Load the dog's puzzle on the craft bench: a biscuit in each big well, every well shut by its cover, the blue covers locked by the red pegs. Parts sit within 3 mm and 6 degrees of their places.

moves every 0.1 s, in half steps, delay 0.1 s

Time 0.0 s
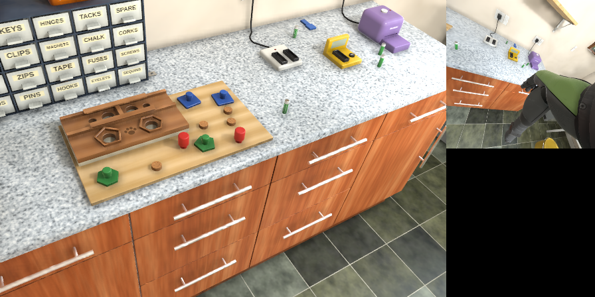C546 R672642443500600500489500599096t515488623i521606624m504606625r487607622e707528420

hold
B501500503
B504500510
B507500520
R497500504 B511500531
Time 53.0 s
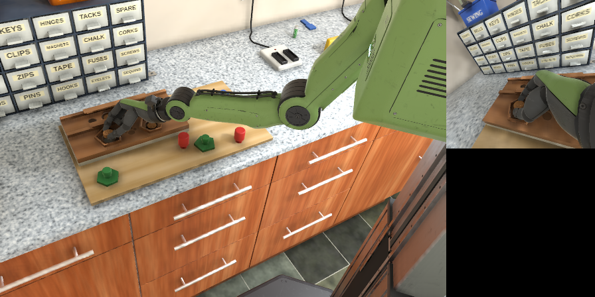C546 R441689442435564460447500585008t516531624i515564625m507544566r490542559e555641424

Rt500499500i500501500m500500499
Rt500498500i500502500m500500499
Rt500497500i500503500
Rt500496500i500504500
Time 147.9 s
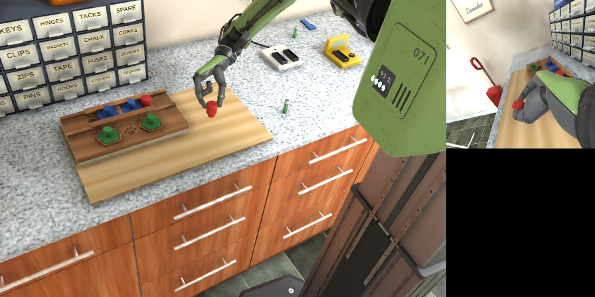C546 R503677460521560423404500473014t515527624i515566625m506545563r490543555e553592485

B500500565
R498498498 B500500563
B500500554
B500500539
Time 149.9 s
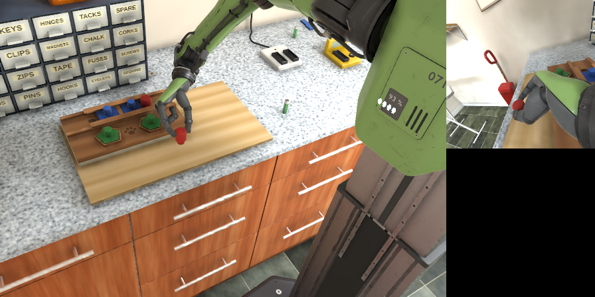C546 R487680439537560429412500453014t515527624i515565625m506545563r490543555e530596473

R444478516500508500500
R422480525502518500500
R410484528502528500500
R405490530502534500500
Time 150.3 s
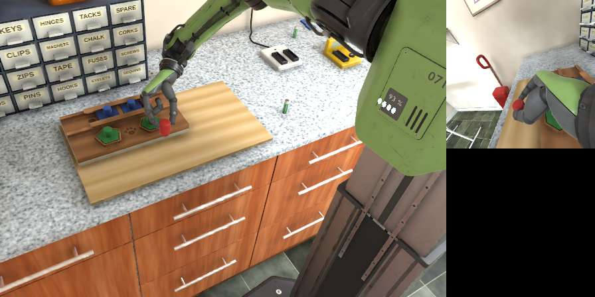C546 R474676442531561427408500461014t515527624i515565625m506545563r490543555e527596472

R410496528502538500500
R412500527502540500500
R416502528502540500500
R418502526500542500500
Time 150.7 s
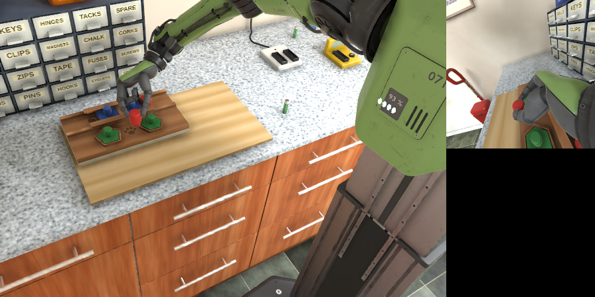C546 R455675448511562422401501486014t515527624i515565625m506545563r490543555e523600469

R422504525500542502500
R424504525500540502500
R425504523502540502500
R429506522500540502500
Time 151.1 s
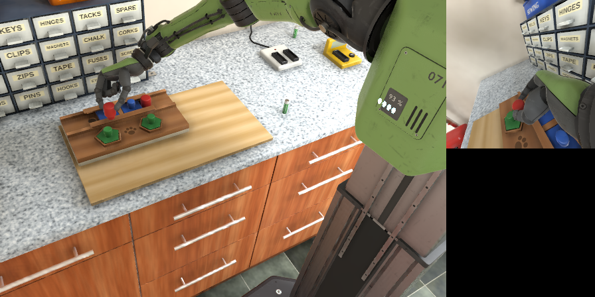C546 R438675453489561422401500514014t515527624i515565625m506545563r490543555e521604466

R440512518500538502500
R453518514500534502500
R470520507502524502500
R485522503502516500500
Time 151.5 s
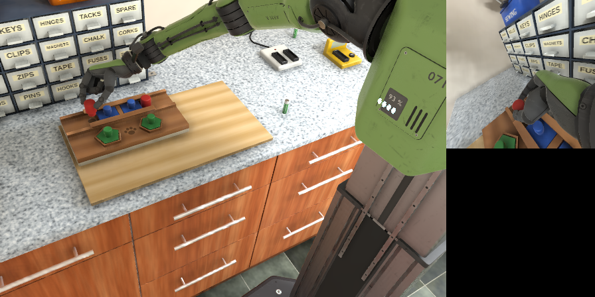C546 R426677457469561427408499539014t515527624i515565625m506545563r490543555e519608462

R496516501
R500510500500504500500
hold
hold
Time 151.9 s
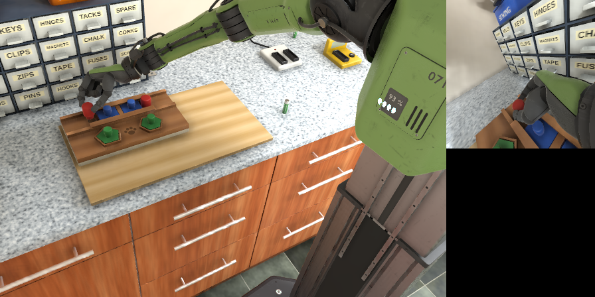C546 R425680457465561429410499544014t515527624i515565625m506545563r490543555e519611461

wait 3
R502502500
R504504503500502500500
R505508505
R506510503500502500500
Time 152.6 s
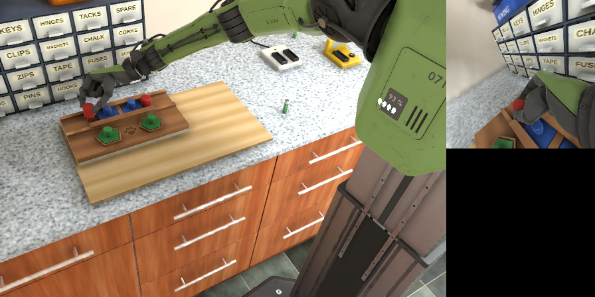C546 R425681458464561429410499544014t515527624i515565625m506545563r490543555e520612460

R504510501500502500500
R502510500500504500500
R500510500500504500500
R500510498500504500500
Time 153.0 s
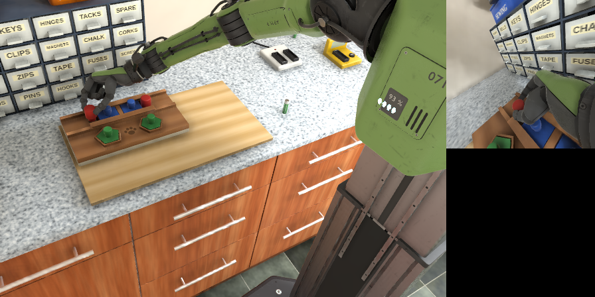C546 R426684458463561430411499546014t515527624i515565625m506545563r490543555e520614459

R500510498500504500500
R500510500500504500500
R500510500500504500500
R502510500
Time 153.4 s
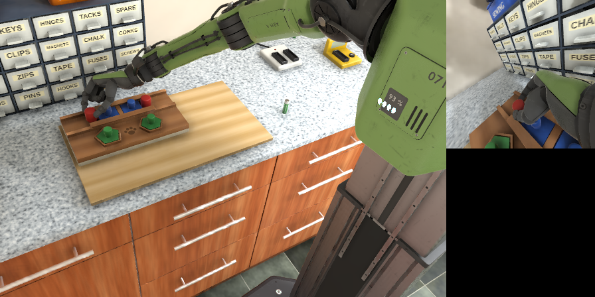C546 R426685458461561431413499548014t515527624i515565625m506545563r490543555e520615458

R502510498500504500500
R500508498
hold
R500500500
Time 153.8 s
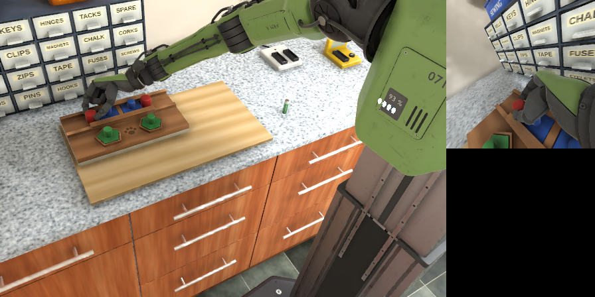C546 R426687458460561432414499550014t515527624i515565625m506545563r490543555e520616457

hold
hold
Rt501506499i501495499
Rt500501500i500499500
Rt500499500i500501500
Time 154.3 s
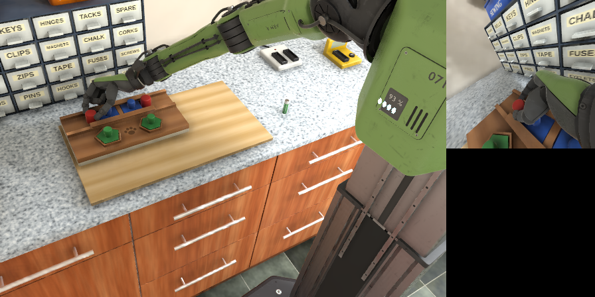C546 R426687458460561432414499550014t515527624i515565625m506545563r490543555e520617457

Rt500497500i500503500
Rt500496500i500504500
Rt500496500
hold
Rt500496500i500501500
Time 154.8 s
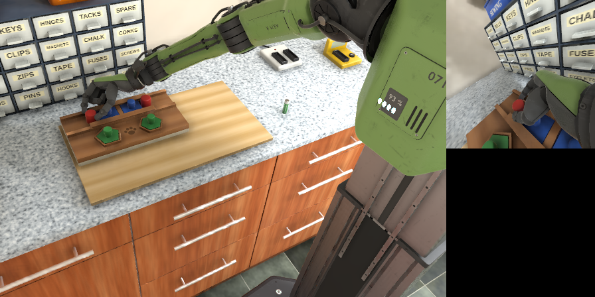C546 R426687458460561432414499550019t515524624i515570625m506545563r490543555e520617457

Rt500496500
Rt500495500
R502494500500498500500
R503484505500494500500t500499501i500501500m500500501r500500501
R503470505500488500500t500501501m500499504r500499503
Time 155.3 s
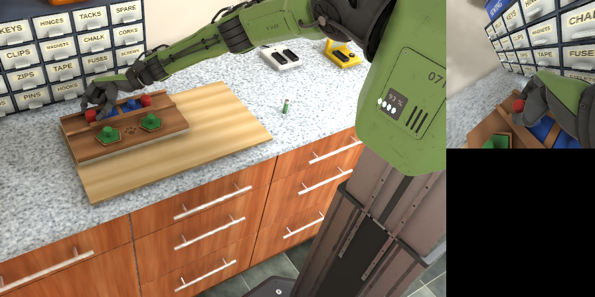C546 R426687458460561432413499550024t515519624i515571625m506545563r490543555e520616457

R504456499500482500500i500502500m500500506r500499505
R505448483500474500500t500494500i500509500m500500506r500499505
R505444458500468500500t500487500i500514500m500500506r500499506
R505446438500464500500i500512500m500499505r500499505
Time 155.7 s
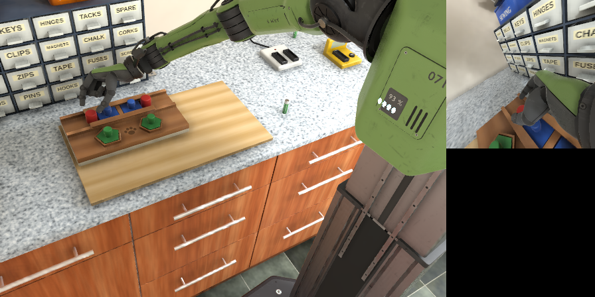C546 R427679457469561427408499539026t515519624i515574625m506544569r490542560e519610462

R502448423500466500500r500499504
R502456423500470500500
R502466433500476500500m500500501
R503476452500484500500
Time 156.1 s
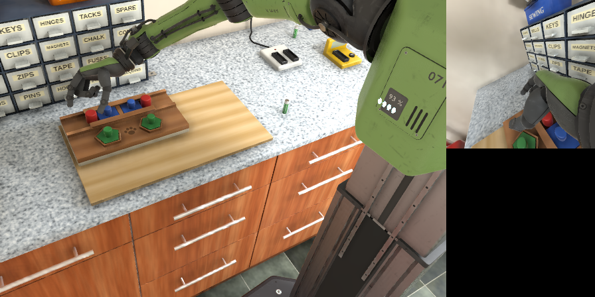C546 R428669443486561422401499516043t515507624i515586625m506543574r490540565e517600465

R502482468500490500500
R502490480500494500500
R502494490500496500500
hold
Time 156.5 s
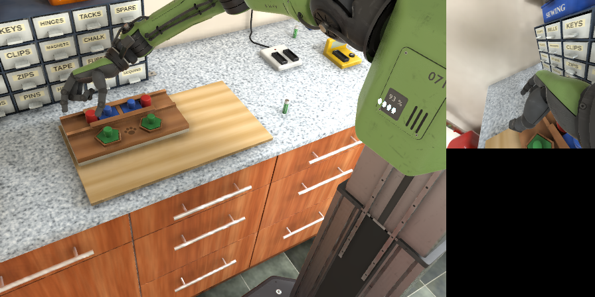C546 R428665435493561421400499508043t515507624i515586625m506543574r490540566e515597466

hold
hold
R506502487500496500500
R513504472500492500500
R524508447500488500500
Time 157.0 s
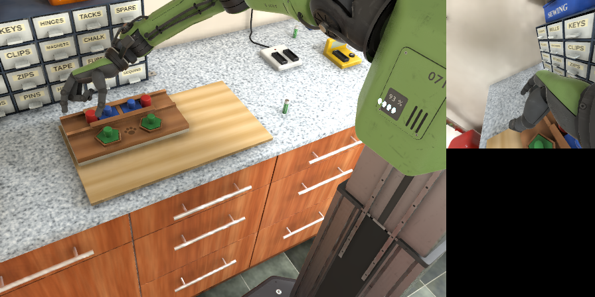C546 R429665434495561421400499506043t515507624i515586625m506543574r490540566e515596466

R533510429500486498500
R542512414500484498500
R547514407500486500500
R548514403500490500500
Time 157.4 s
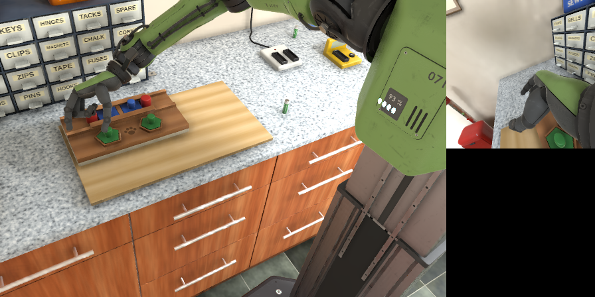C546 R437667418504562421400499495043t515507624i515586625m506543574r490540566e517596467

R550514405500496500500
R550514405500502500500
R549512409498508500500
R542508422498510500500
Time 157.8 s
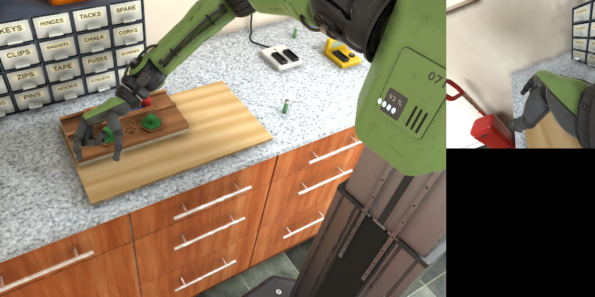C546 R446670401505562421400499493043t515507624i515586625m506543574r490540566e520600467

R533508439500512500500
R522506459500510500500
R512504476500506500500
R506502489500504500500
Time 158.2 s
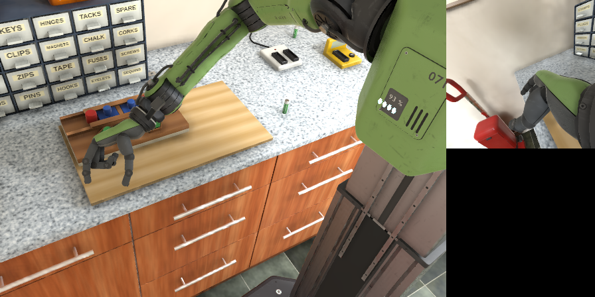C546 R453672387498561421400499501043t515507624i515586625m506543574r490540566e526608466

R503500494
hold
hold
hold
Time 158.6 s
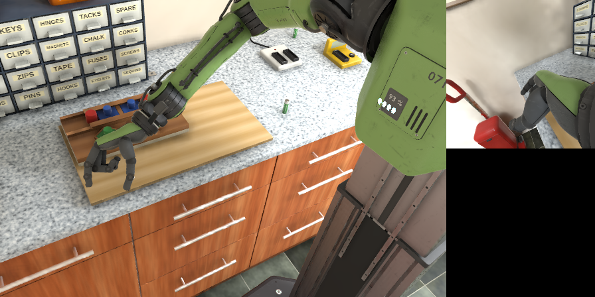C546 R454672386497561421400499503043t515507624i515586625m506543574r490540566e527609466

hold
hold
hold
hold
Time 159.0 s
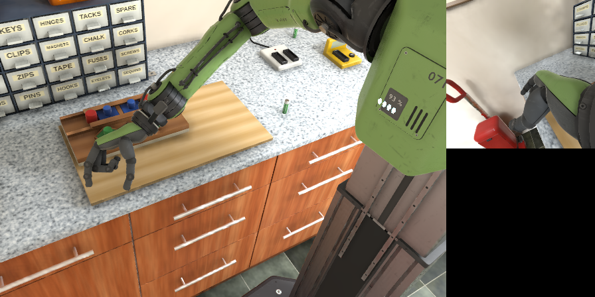C546 R454672386497561421400499503043t515507624i515586625m506543574r490540566e527609466

hold
hold
hold
hold
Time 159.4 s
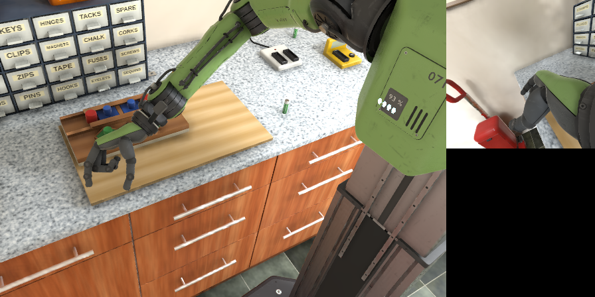C546 R454672386497561421400499503043t515507624i515586625m506543574r490540566e527609466

done
